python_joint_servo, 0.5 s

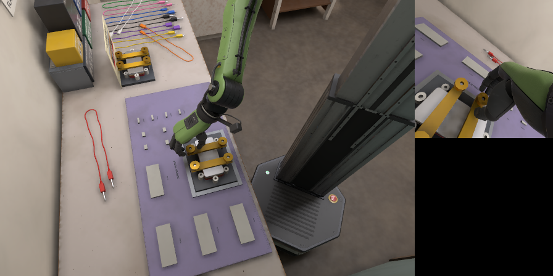R joints -38 49 104 -50 84, 271 -459 71, -1 1 -100, 67 -74 -1, 36, tips 15 21 124, 23 72 125, 6 73 125, -10 40 66. Torso joints 921. Base. Camera 574 -273 728, -47 -20 -86, -41 91 1
arm.servo_j([-0.672, 0.851, 1.823, -0.875, 1.473])
arm.gripper.move(0.036)
arm.move_thumb(0.015, 0.021, 0.124)
arm.move_index(0.023, 0.072, 0.125)
arm.move_middle(0.006, 0.073, 0.125)
arm.move_ring(-0.010, 0.040, 0.066)
torso.move(0.921)
base.move(0.000, 0.000, 0.000)

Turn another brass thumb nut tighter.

arm.servo_j([-0.669, 0.850, 1.821, -0.876, 1.476])
arm.gripper.move(0.026)
arm.move_thumb(0.015, 0.026, 0.124)
arm.move_index(0.023, 0.067, 0.125)
arm.move_middle(0.006, 0.068, 0.125)
arm.move_ring(-0.010, 0.041, 0.066)
